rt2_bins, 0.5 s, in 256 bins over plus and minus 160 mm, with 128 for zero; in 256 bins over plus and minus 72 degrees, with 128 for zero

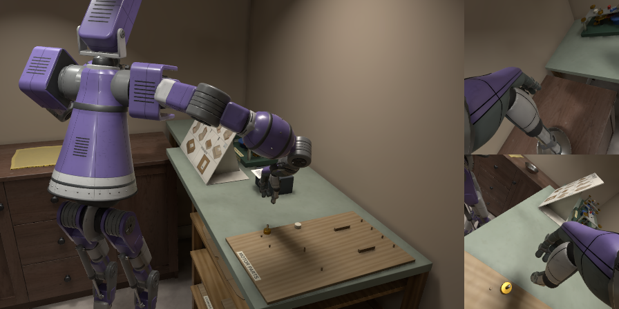R -23 -586 125, 1 0 -100, 77 64 0, 28, tips 15 25 125, 24 68 125, 6 68 125, -10 40 66. L 495 175 247, 0 0 -100, -100 0 0, 96, tips 15 12 123, 21 -106 124, 4 -106 125, -13 -107 122. Base. Camera -1098 -694 725, 90 20 -39, 23 -97 4

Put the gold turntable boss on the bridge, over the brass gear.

0 105 125 92 128 128 128 181 128 128 128 128 128 128 128 128 128 128 128 128 128 128 128 128 128 128 0 128 128 128 128 128 128 128 128 128 128 128 128 128 128 128
